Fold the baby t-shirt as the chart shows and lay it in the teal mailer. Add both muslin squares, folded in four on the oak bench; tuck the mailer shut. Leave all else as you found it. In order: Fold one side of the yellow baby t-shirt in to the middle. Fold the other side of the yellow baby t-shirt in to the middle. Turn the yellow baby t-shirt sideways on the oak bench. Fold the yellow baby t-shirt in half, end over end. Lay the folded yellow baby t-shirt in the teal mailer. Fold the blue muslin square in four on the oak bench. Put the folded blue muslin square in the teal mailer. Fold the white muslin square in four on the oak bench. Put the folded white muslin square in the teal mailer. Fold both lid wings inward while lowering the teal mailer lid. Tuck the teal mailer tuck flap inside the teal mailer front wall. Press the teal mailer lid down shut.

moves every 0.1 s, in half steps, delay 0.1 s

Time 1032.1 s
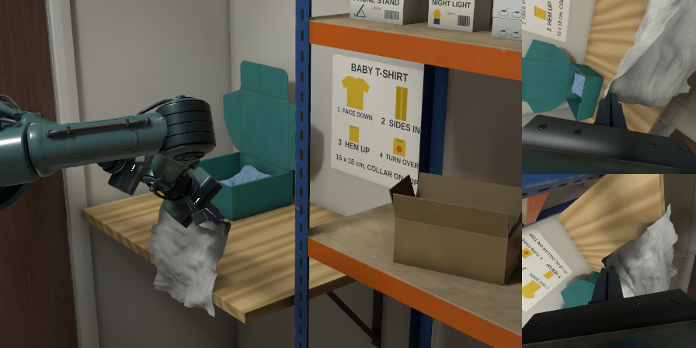C518 R476648638546568556433568472002e466572543 L444646684565561544453579460002e344604698

R532508525 L532508523
R532506523e496498522 L532508525500500502500
R532506523 L532508525498500502500
R532506523 L532506525e520494494
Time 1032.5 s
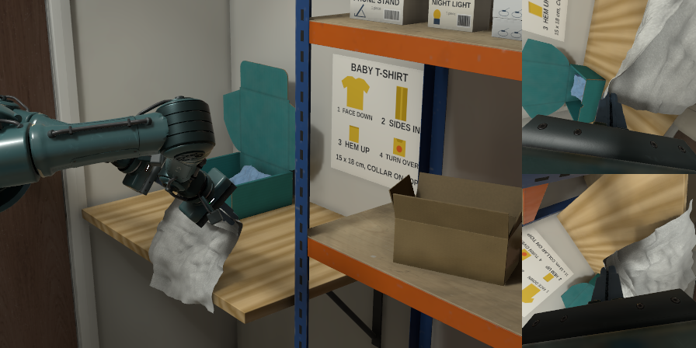C518 R483649643546568557433568472002e465573547 L452648689564563544452578459002e348605697

R532506525 L532506525
R534506525 L532508525500500502500
R534506525 L532508525
R532506523 L532504525
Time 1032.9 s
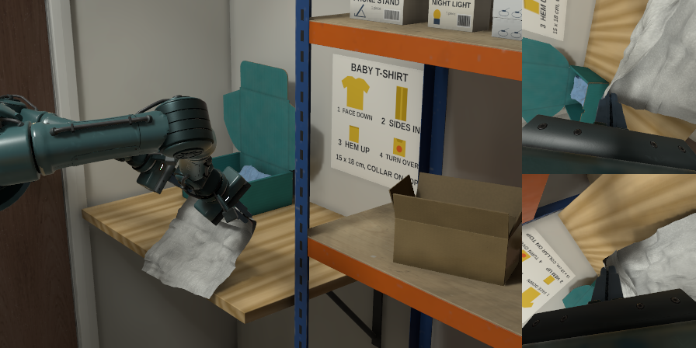C518 R491651648546569557432568472002e464574553 L459649695564563544452577458002e353604695

R532504523 L532504525500502502500
R534502525 L532504525
R534502525e495518517 L532504525498500500500
R532504525 L532504525
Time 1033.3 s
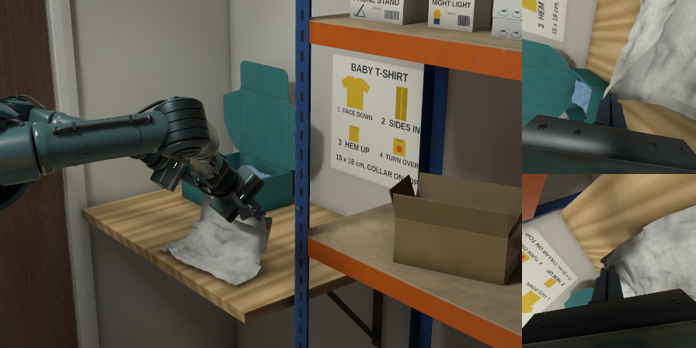C518 R498651654546568557433568472002e463577558 L466650700564564543451577458002e358603693

R532506523 L532502525e529492485
R534502525 L532502525
R534502525e490518529 L532504525
R532502525 L532504525
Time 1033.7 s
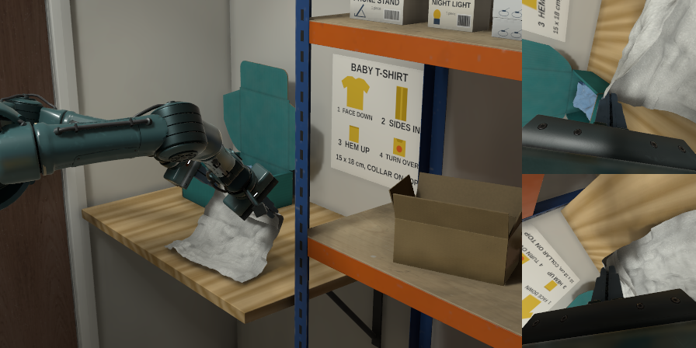C518 R505652659546568557433568472002e461580564 L473651706564564543451576458002e365603689

R532502525e487528524 L534502525
R532500523 L532500525
R529502518 L525502519
R519502516 L518502514
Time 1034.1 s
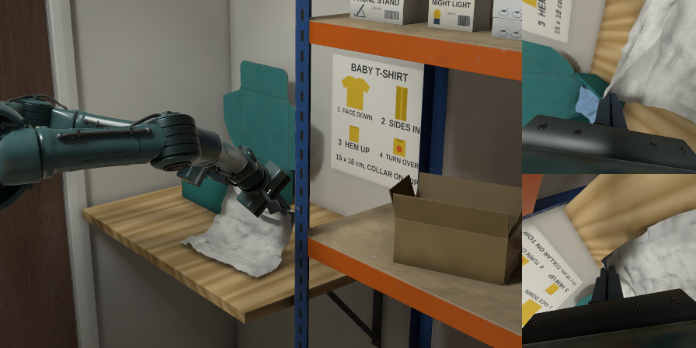C518 R512653664546568557432568472002e458586570 L480651711564564543451577458002e371602684

R511500508 L511500508
hold
hold
R500500500
hold
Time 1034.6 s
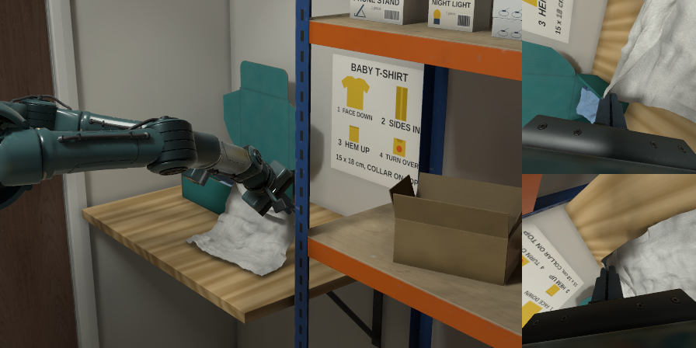C518 R513653665546568557433569472002e457587571 L482651712564564543451577458002e373602683

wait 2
R496500497500500502500 L493500495500500502500
R494502497497498504500 L488500489499500504500
R493504495495498505500 L483502482497500506500
R491508492495498507500 L479502480497500506500
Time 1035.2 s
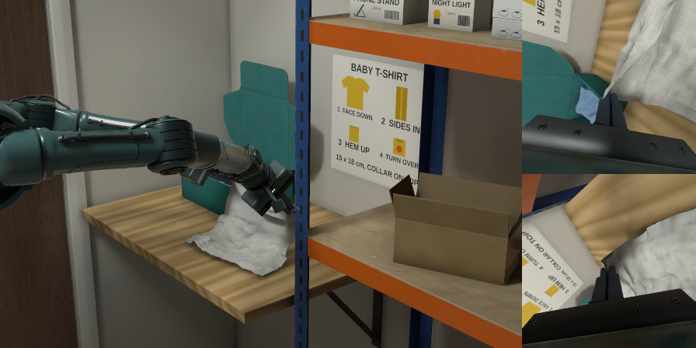C518 R513653665545570556432567471002e457587571 L480651710563565543450576458002e371602685

R490508490495496507500 L478500479497502506500
R490510490495496507500 L478502479497502506500
R490512490495498507500 L479504482
R490514490495498507500 L479508482497500504500
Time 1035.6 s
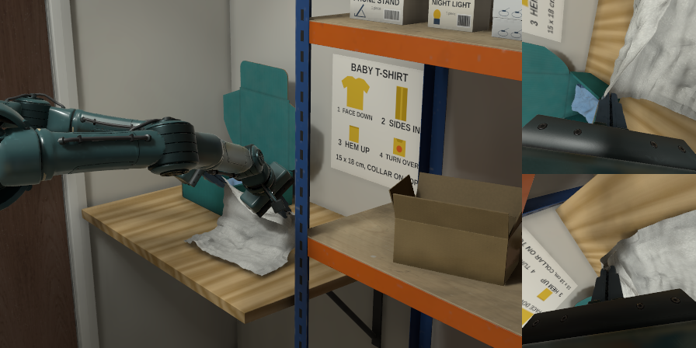C518 R511655663540574554429562467002e458588569 L475652706560568541447573456002e367602688

R488518489495498507500 L479514482497500504500
R488522489495498507500 L481520480497500504500
R490524490495498507500 L483522484497500504500
R490522490497498507500 L483522484497500504500
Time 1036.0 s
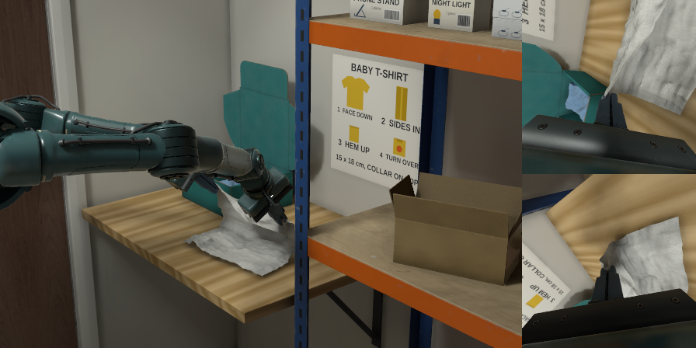C518 R508659660535578551426557463002e458590569 L470655702559571540446571455002e364603689

R490522490495496507500 L483522484497500504500
R489522492495496507500 L483522484497500504500
R489522494495498507500 L484522487e493502505
R489522492495498507500 L484524487499502504500
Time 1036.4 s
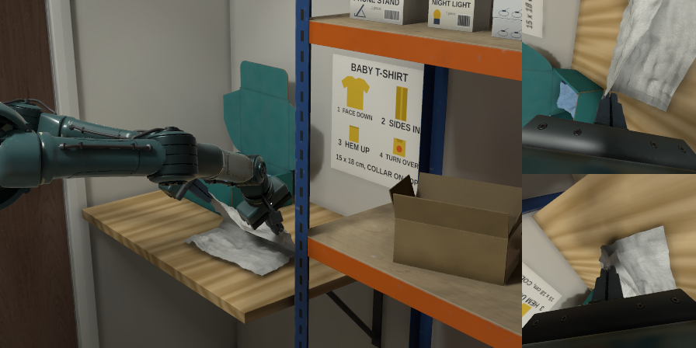C518 R506664658529582549424551460002e457592569 L467660698557573538444568453002e362605690

R491520492495498507500 L486524487
R491520492495498507500 L487524485497500504500
R491522492495498507500 L486526487
R493522495497498506500 L488526489497500504500
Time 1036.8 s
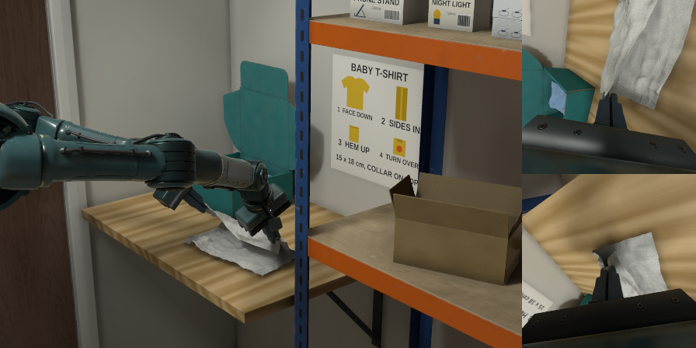C518 R504669657524585546422545457002e456595570 L463665695556574537442567453002e361607690

R493522495495498505500 L489528492
R493522493495498507500 L489528492497500504500
R495518495 L491524492497500504500
R496514497497500504500 L495516495
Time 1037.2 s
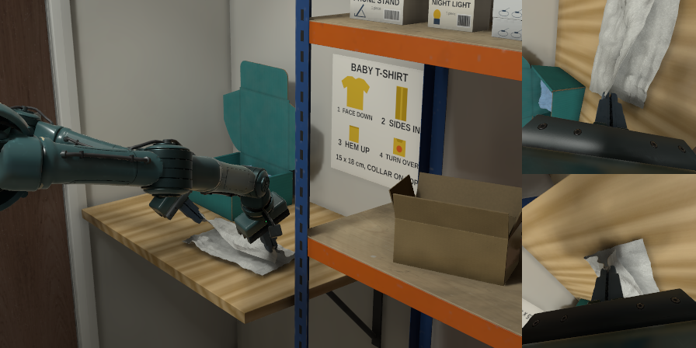C518 R502674655519588544421540454002e455599571 L461672693554576536441564452002e360610689

R498508498 L498510498
hold
hold
hold
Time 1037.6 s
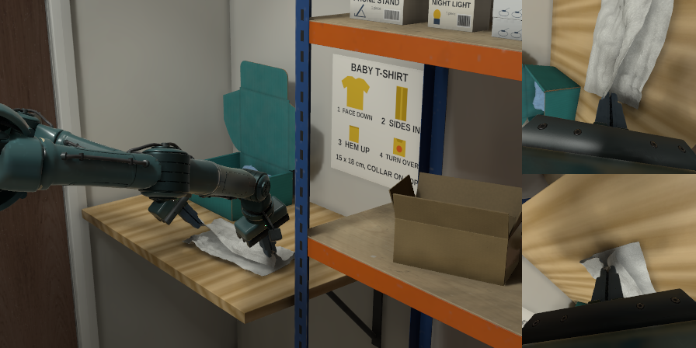C518 R502675655519588543420539454002e454599572 L461673693554576536441564452002e360610689

hold
hold
R498502500500498502500 L497504495
R498504498 L495508493
R497508495497498504500 L492514490
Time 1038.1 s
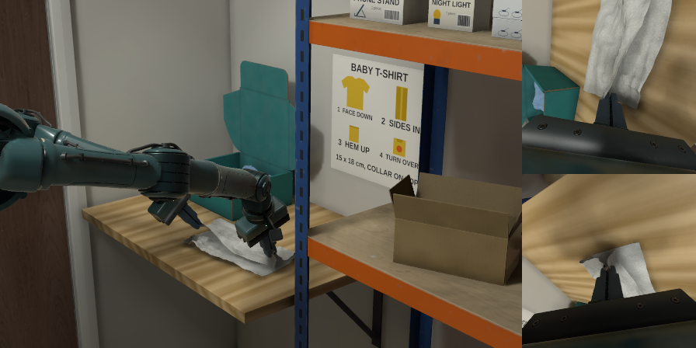C518 R502675655518589543420538453002e454600572 L460674692554576536441564452002e360611689

R495508493497498506500 L490516488498500500500
R493508495497498506500 L489516486
R495506493497498504500 L489514486
R495506495497500504500 L488512488
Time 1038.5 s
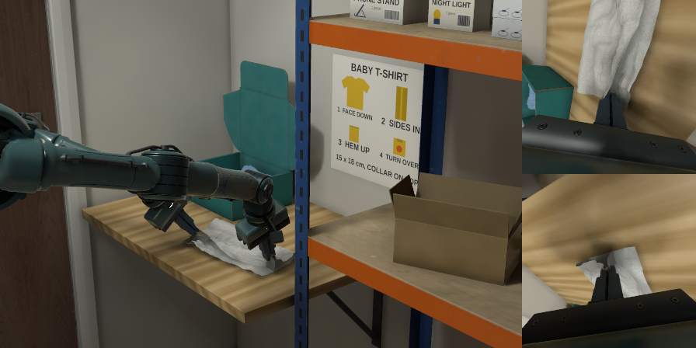C518 R501677653514590541420535451002e453601573 L458677689554577535441564451002e358613688

R497504495497500504500 L492508490
hold
hold
L500500500
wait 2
R500500500500500500538 L500500500500502502516
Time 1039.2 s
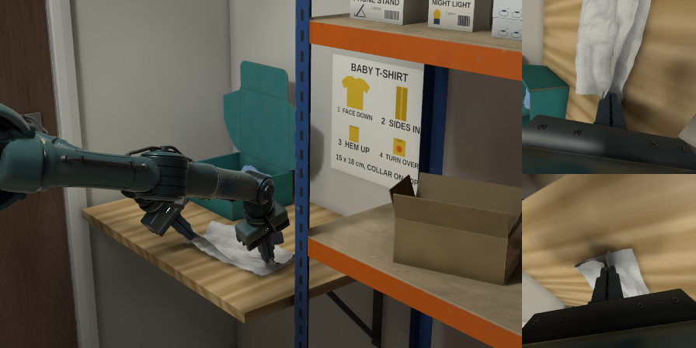C518 R500677653513591540419533451002e453601573 L457678688554577535441564451002e358613688

hold
R500500498
R502500498500500498500
hold
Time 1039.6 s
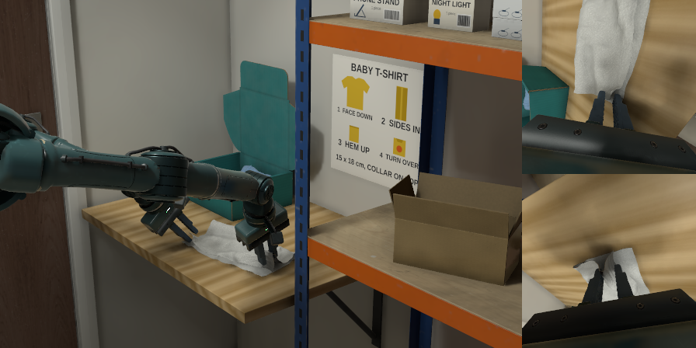C518 R500677652513591540420533451030e453601573 L457678688553577535440563451018e358613688

R500498500 L500498500
R496492497 L496494497
R493486495500500498500 L491488494
R491480492503502496500 L487482491
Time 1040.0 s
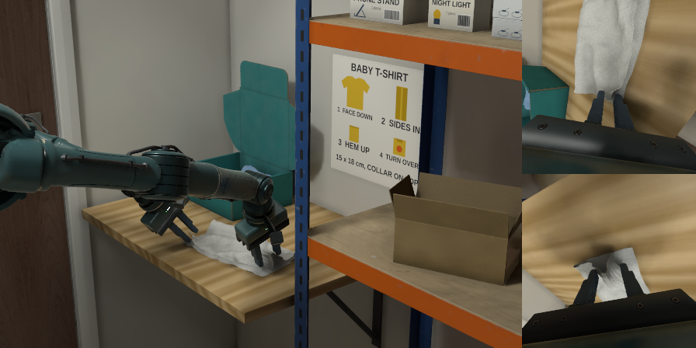C518 R500676652514590540420534451040e455599570 L456677687553577534440563451018e357613689

R489474492 L483480491500500502500
R488474489502500498500 L482478488
R485472491503500496500 L482478490498500502500
R485472491503502496500 L484478489498500502500
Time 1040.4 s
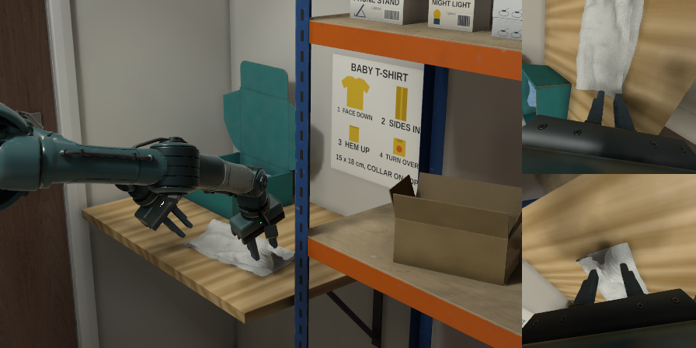C518 R498671650516589542420537452040e460593563 L452673685553578534439563451018e354611692

R485474493503502496500e512464480 L483478491
R489478494 L485482491500500502500
R491484496 L489486494
R496492497500500500500 L494494497
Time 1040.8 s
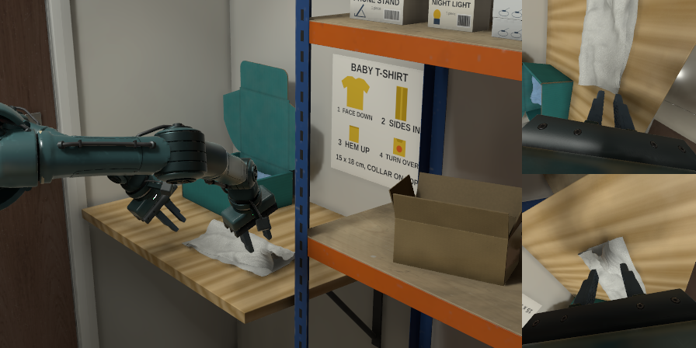C518 R495665649519588543421539454040e462587559 L449668684552579534439562451018e352609693

hold
hold
hold
R491498494502506502516 L500496498497506504540
